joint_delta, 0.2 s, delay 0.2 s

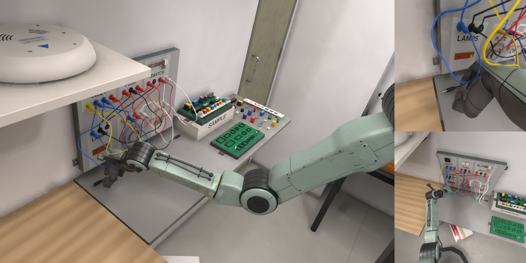R joints -61 32 67 -28 -65 79, 503 614 34, 4 41 -91, 99 -10 0, 10, tips 23 36 129, 24 77 130, 8 53 89, -14 48 80. Torso joints 732. Base. Camera -302 610 790, 78 -29 -55, -26 -96 13

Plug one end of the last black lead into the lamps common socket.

R508521464500520508501t500500501i500500500m500500500r500500500 B500500500
